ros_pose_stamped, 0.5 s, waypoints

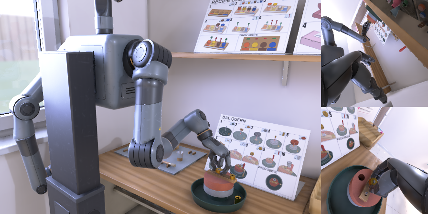R 341 -328 128, 0 1 -100, 6 -100 -1, 19, tips 16 29 123, 25 65 125, 6 64 124, -13 42 57. L 91 265 114, 88 34 32, -28 93 -22, 96, tips 17 13 122, 29 -106 123, 6 -107 125, -18 -107 121. Base. Camera -547 -792 614, 73 64 -23, 66 -75 0
right_pose: {position: {x: 0.3413, y: -0.3281, z: 0.1283}, orientation: {x: -1.000, y: -0.028, z: -0.001, w: 0.003}}
right_gripper: {position: 0.0191}
right_thumb: {thumb_x: 0.0162, thumb_y: 0.0288, thumb_z: 0.1233}
right_index: {index_x: 0.0251, index_y: 0.0646, index_z: 0.1247}
right_middle: {middle_x: 0.0056, middle_y: 0.0641, middle_z: 0.1241}
right_ring: {ring_x: -0.0135, ring_y: 0.0418, ring_z: 0.0569}
left_pose: {position: {x: 0.0910, y: 0.2653, z: 0.1137}, orientation: {x: -0.172, y: 0.557, z: 0.054, w: 0.811}}
left_gripper: {position: 0.0960}
left_thumb: {thumb_x: 0.0168, thumb_y: 0.0126, thumb_z: 0.1220}
left_index: {index_x: 0.0291, index_y: -0.1060, index_z: 0.1235}
left_middle: {middle_x: 0.0056, middle_y: -0.1069, middle_z: 0.1246}
left_ring: {ring_x: -0.0180, ring_y: -0.1070, ring_z: 0.1210}
base: {forward: 0.0000, left: 0.0000, turn_left: 0.000}

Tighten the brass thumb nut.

right_pose: {position: {x: 0.3406, y: -0.3300, z: 0.1291}, orientation: {x: -0.984, y: -0.177, z: -0.001, w: 0.001}}
right_gripper: {position: 0.0248}
right_thumb: {thumb_x: 0.0160, thumb_y: 0.0260, thumb_z: 0.1225}
right_index: {index_x: 0.0252, index_y: 0.0673, index_z: 0.1245}
right_middle: {middle_x: 0.0056, middle_y: 0.0680, middle_z: 0.1240}
right_ring: {ring_x: -0.0132, ring_y: 0.0411, ring_z: 0.0572}
left_pose: {position: {x: 0.0905, y: 0.2653, z: 0.1138}, orientation: {x: -0.172, y: 0.557, z: 0.054, w: 0.811}}
left_index: {index_x: 0.0291, index_y: -0.1059, index_z: 0.1235}
base: {forward: 0.0000, left: -0.0002, turn_left: 0.000}
